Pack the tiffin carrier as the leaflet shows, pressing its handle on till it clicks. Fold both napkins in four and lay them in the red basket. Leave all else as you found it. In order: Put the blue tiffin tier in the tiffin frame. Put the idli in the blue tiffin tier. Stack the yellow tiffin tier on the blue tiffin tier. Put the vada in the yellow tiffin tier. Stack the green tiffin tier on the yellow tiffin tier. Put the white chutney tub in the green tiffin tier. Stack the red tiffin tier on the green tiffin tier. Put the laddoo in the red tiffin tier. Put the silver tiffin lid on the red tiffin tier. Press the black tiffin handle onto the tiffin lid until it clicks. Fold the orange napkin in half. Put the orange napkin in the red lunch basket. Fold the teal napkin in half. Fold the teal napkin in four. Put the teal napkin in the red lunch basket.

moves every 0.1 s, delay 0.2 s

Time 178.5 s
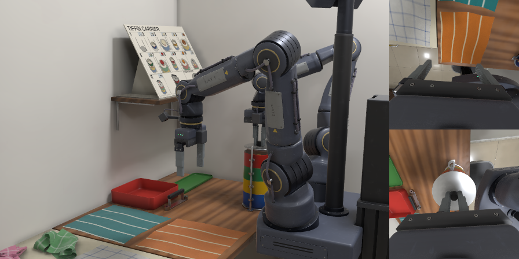C510 R558601696500600500588500452017e631514693 L495599603500600500547500588110e548512552

R501504499
R501504499501501500500
R501504500
R501504500
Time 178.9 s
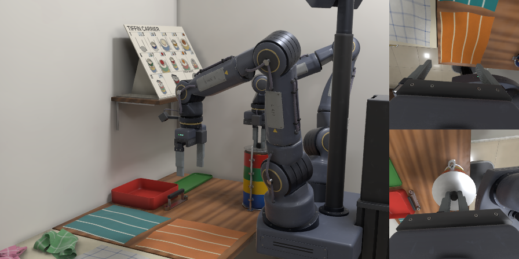C510 R557603696500600500588500452017e630514693 L495599603500600500547500588110e548512552

R501504500
R501504499
R500504499
R500504499
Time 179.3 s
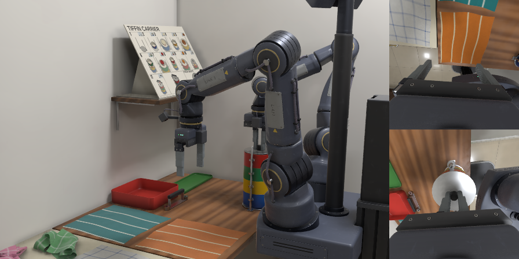C510 R557605696500600501588500452017e629514693 L495599603500600500547500588110e548512552

R501499500
hold
hold
hold
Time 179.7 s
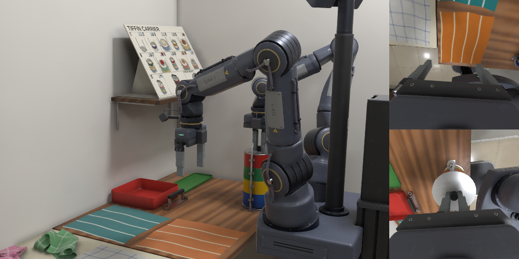C510 R557605696500600501587500452017e629514693 L495599603500600500547500588110e548512552

hold
hold
R501500499500500500513
hold
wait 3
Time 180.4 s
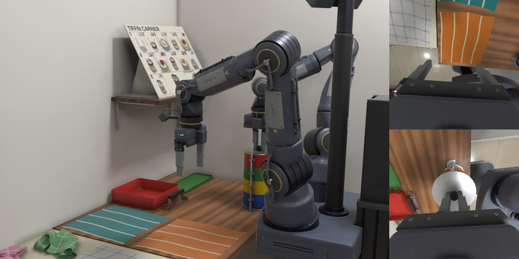C510 R557605696500600501587500452018e629514693 L495599603500600500547500588110e548512552

R500499500
hold
hold
hold
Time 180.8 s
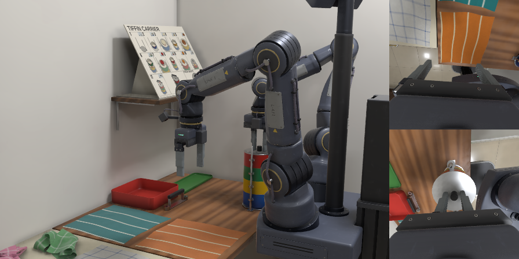C510 R557605696500600501588500452030e628514693 L495599603500600500547500588110e548512552

R501495500
R501490500
R497484502
R492482505
R481488510
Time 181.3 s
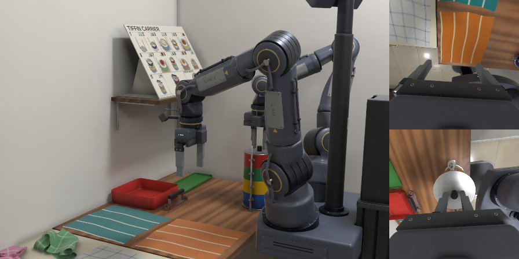C510 R557601696500600501587500452030e630514693 L495599603500600500547500588110e548512552

R471496514
R464502515
R462505514
R462511510
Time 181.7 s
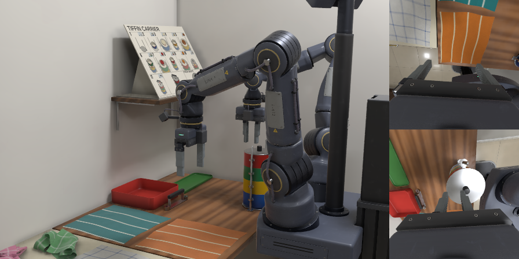C510 R546599701500600500587500452030e618511691 L495599603500600500547500588110e548512552

R464516504
R467522498
R468525495500499501500
R469526493
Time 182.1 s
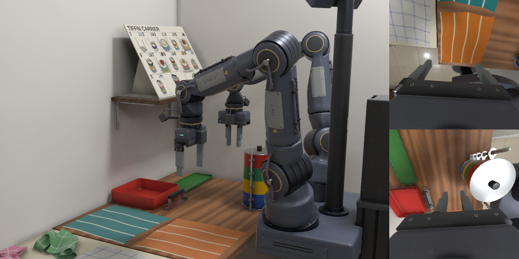C510 R531605704501600500588500452030e599511690 L495599603500600500547500588110e548512552

R470526492
R471526492
R470527493
R470527493
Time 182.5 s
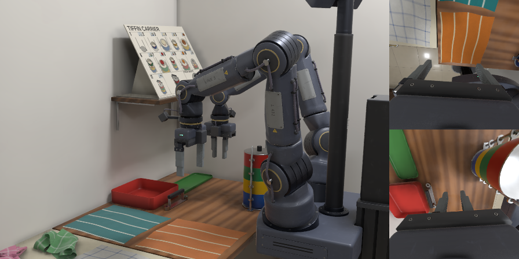C510 R518616701500600500588500452030e582514688 L495599603500600500547500588110e548512551

R471526493
R470527492
R470526493499499501500
R470526493
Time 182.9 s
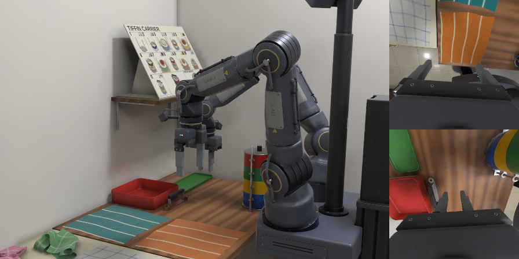C510 R505628698500600500588500452030e566521687 L495599603500600500547500588110e548512551

R470526494
R470522497
R470517500
R473512503
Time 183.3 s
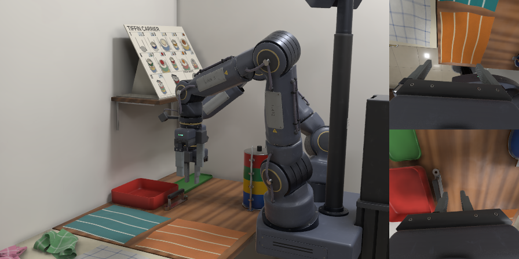C510 R492638696500600499588500453030e553530686 L495599602500600500547500588110e548512551

R478508504
R484504504
R490502503
hold
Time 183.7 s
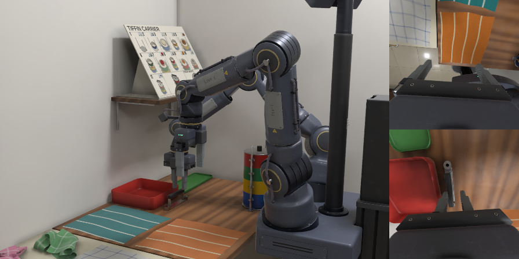C510 R483642697500600499588500453030e546538686 L495599603500600500547500588110e548512551

hold
R501499500
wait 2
R501501500
R501504500
R501507500
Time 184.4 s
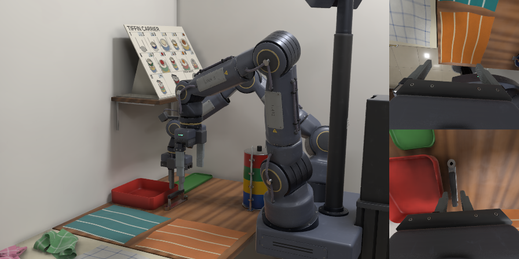C510 R481643697500600500588500453030e545539686 L495599602500600500547500588110e548512551

R500509500
R500511500
R501513501
R501512501501500500500
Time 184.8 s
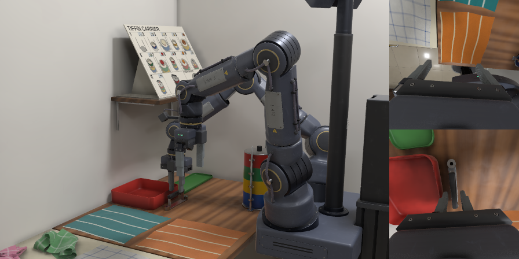C510 R481646697500600500588500453030e543541686 L495599602500600500547500588110e548512551

R501509500
R500506499
R500503500
R501502501
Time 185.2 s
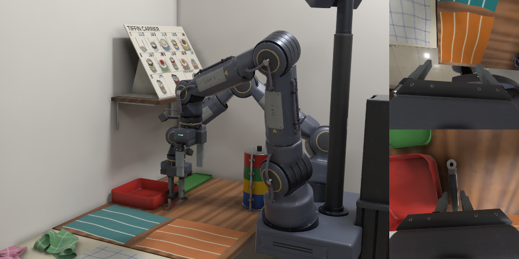C510 R481651697500600500588500453030e542543686 L495599602500600500547500588110e548512551

hold
hold
hold
R501499500500500500470
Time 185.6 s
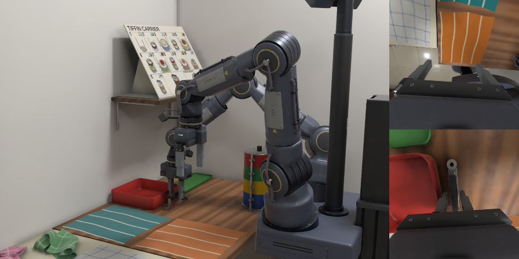C510 R481652698500600500588500453030e541544686 L495599602500600500547500588110e548512551

hold
hold
hold
hold
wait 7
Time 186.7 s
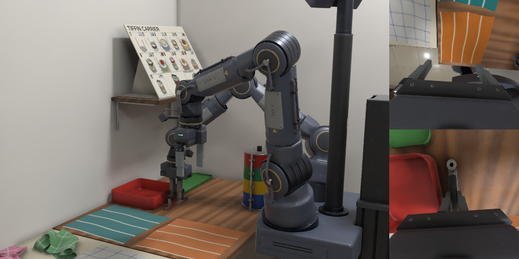C510 R481652698500600500588500453015e541544686 L495599602500600500547500588110e548512551

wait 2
R502494499
R504489499
R506482499
R511477499
R518473499
R525471500
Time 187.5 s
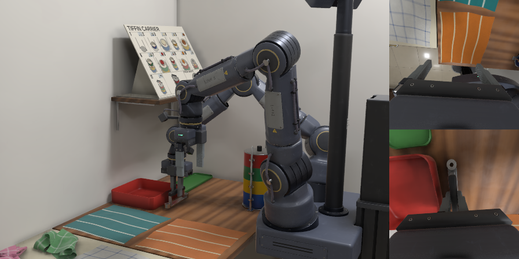C510 R482647697500600500588500453015e545539685 L495599602500600500547500588110e548512551

R530470500
R532470500
R533469501
R532469503
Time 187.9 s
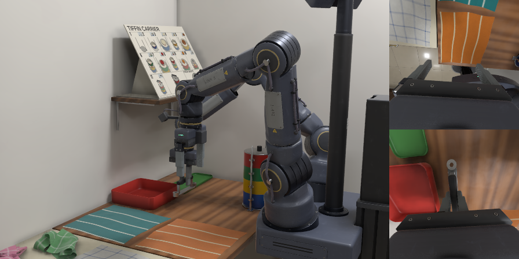C510 R492635697499600500588501453015e556528685 L495599602500600500547500588110e548512551

R530469505
R529468507
R528467509500501499500
R527467510
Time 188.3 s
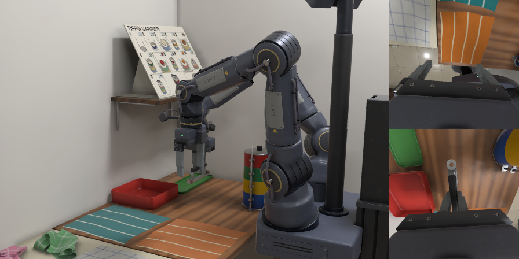C510 R505623699500600500588501453015e570518686 L495599602500600500547500588110e548512551

R526468510
R527467511
R527467511
R526466511499501500500
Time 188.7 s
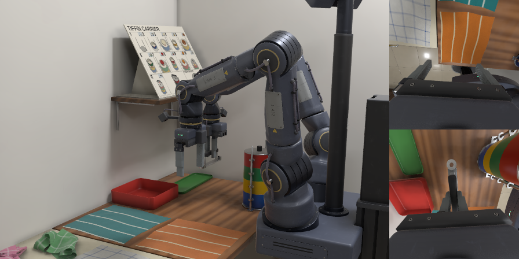C510 R516609703500600500588500452015e585513688 L495599603500600500547500588110e548512552

R526468511
R528469509
R532474503
R536479496
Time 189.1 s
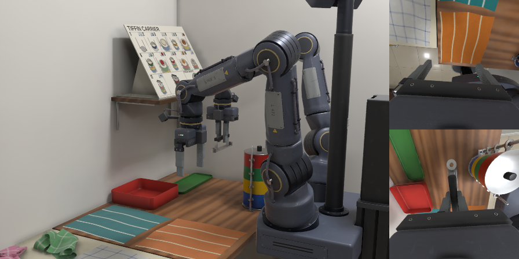C510 R526596707500600499587500451015e600510689 L495599603500600500547500588110e548512552

R538488488
R539495483
R537499481
R534500482
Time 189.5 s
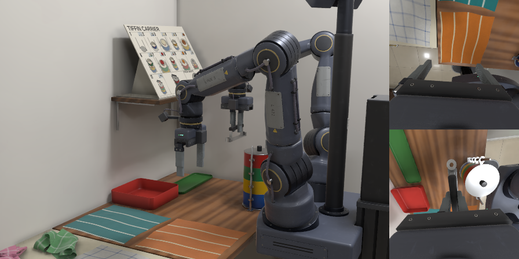C510 R541589705500600500587500452015e618511691 L495599603500600500547500588110e548512552

R529500484
R524500487
R517500490
R510500494
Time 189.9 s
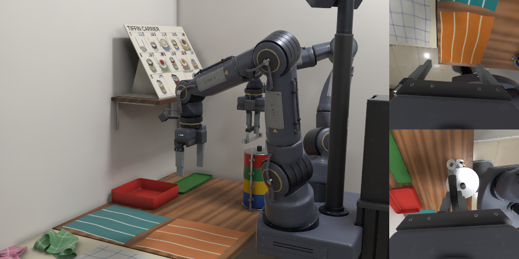C510 R554589698500600500587500452015e631515693 L495599603500600500547500588110e548512552

R505500497
hold
hold
hold
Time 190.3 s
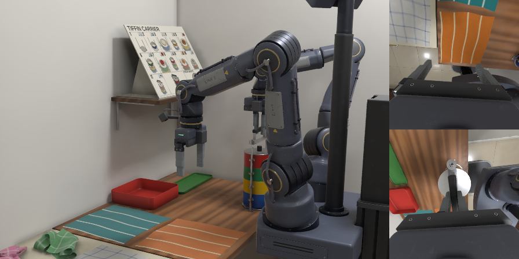C510 R557590696500600500587500451015e634516694 L495599603500600500547500588110e548512552

hold
R501500499
R501501499
R501503500
R500503500
R500503500
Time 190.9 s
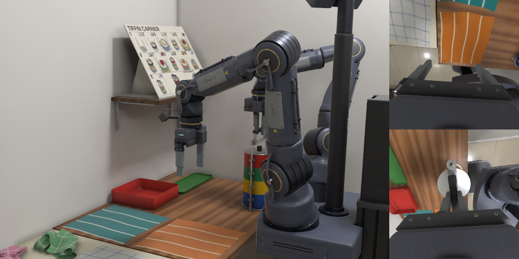C510 R558590696500600500587500452015e634516694 L495599603500600500547500588110e548512552

R501503499
R501503499
R501503499
R501503500
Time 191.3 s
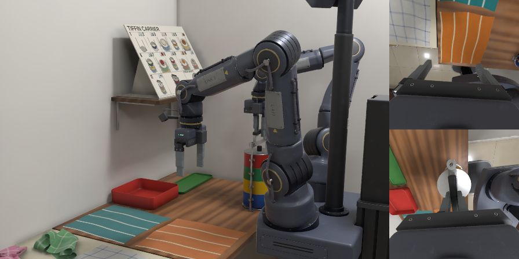C510 R557592696500600499587500451015e634515694 L495599603500600500547500588110e548512552

R501503500
R501503500
R500503499501500500500
R501503499
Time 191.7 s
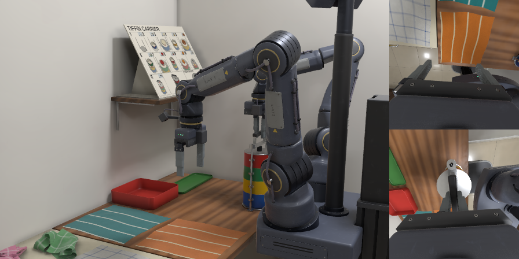C510 R557593696500600499587500451015e633515694 L495599603500600500547500588110e548512552

R501503499
R501499500
hold
hold
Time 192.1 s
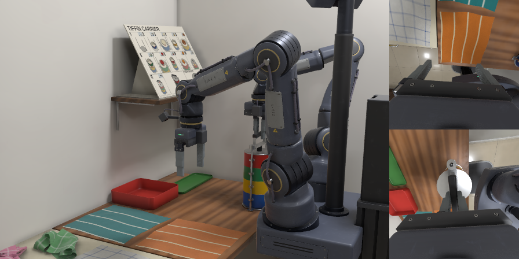C510 R557594696500600500587500451015e633515694 L495599603500600500547500588110e548512552

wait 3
R501500499
hold
hold
R501501499
R501502499
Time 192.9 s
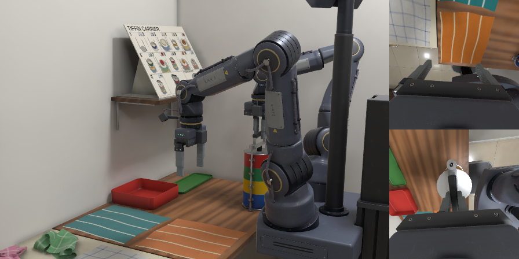C510 R557594696500600500587500451015e633515694 L495599603500600500547500588110e548512552

hold
R501503500
R501504500
R501505500
hold
R501506500
R501506499
R501507499
hold
R501508499
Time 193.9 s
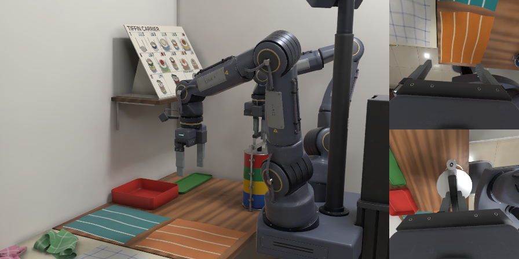C510 R557594696500600501587500451015e633515693 L496599602500600500547500588110e548512552

R501509499
hold
R501510499
R501511499
R502512499
R502513499499499500500
R500499500500500500500
R501499500
R501499500500500500500
hold
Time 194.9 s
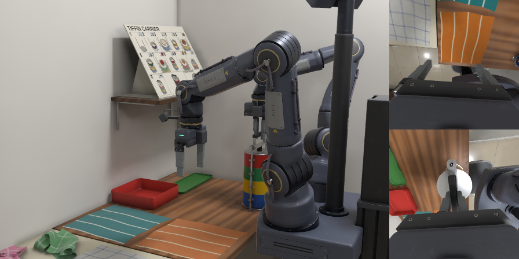C510 R557594696500600500587500451015e633515693 L495599603500600500547500588110e548512552

hold
hold
R501499499
hold
hold
R501498499
hold
R501499499
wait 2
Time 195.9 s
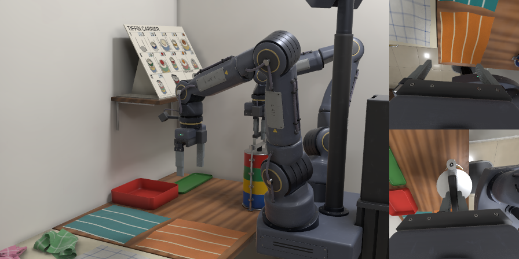C510 R557594696500600500587500451015e633515693 L495599603500600500547500588110e548512552

hold
hold
hold
R501499499500500500521
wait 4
R501500500
R501500500
hold
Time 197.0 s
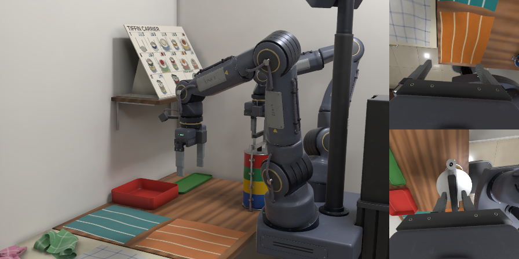C510 R557594696500600500587500451036e633515693 L495599603500600500547500588110e548512552

hold
R501496500 L501500500500502500500
R501492500 L501501502500504500496
R500487499 L501502504500507500500
R500483499 L501503505500510500492
R499478500 L501504506500514500500
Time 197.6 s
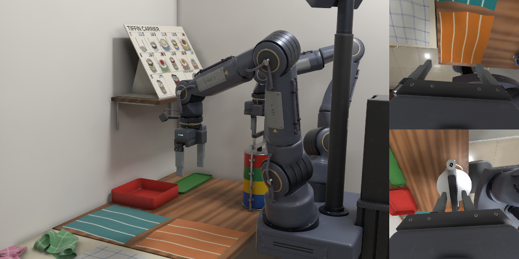C510 R558592696500600500587500451036e634516694 L495600603500600500550500587110e547512552

R497476500500499500504 L501505507500516500488
R487482500 L501506508500517500500
R478492500500500500509 L501506508500517500496
R472499501 L501506508500518500500
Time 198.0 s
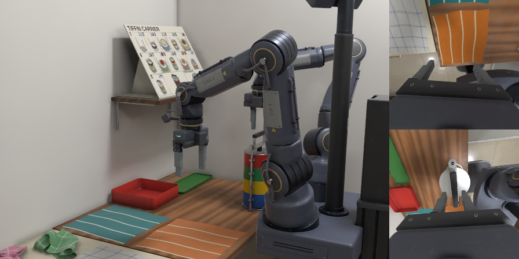C510 R556583696500600500588501452036e633515694 L496602606500600500566500575097e545511555

R471502501500500500505 L501506508501518500496
R472505498 L502506508501518500500
R474507494 L502506507500517501495
R477511490 L501506508500518501500
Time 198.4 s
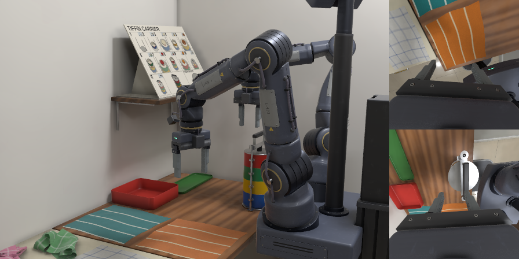C510 R545583697500600500588500452050e620512692 L496604609501600500583499556089e543511558

R480514487 L501505508500518500496
R484517484 L501505508500518500500
R488518482500500500503 L502505508500517500496
R490519481 L502506508500517500500
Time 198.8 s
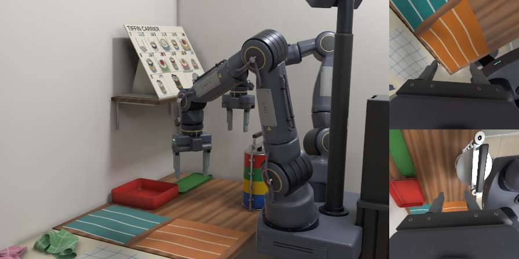C510 R535588692500600500588500452050e610510690 L496607613500600500594500533080e540511561

R490520481 L502506508500517500495
R490520481 L501506508500518500500
R491520481 L501506508500518500496
R491519481 L501506508500518500500
